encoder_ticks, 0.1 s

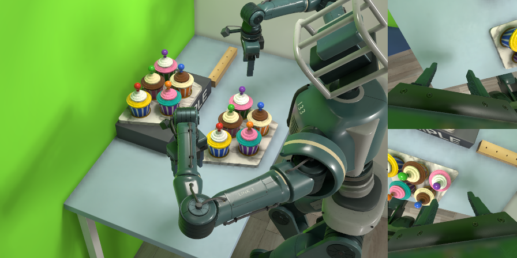R joints 106 64 -94 118 101 -95 25, 388 -266 203, 1 1 -100, 50 -87 0, 71. L joints 93 55 -86 119 94 -95 33, 393 215 167, 0 0 -100, -51 -86 0, 71. Torso joints 363. Base. Camera -69 1121 1381, 30 -63 -72, -91 -42 -2
3253,2776,976,3395,3195,968,2330,71,3105,2679,1068,3398,3123,968,2422,71,363,0,0,2048

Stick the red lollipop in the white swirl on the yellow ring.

3238,2864,980,3372,3167,949,2221,71,3105,2678,1067,3398,3122,967,2422,71,363,0,0,2048
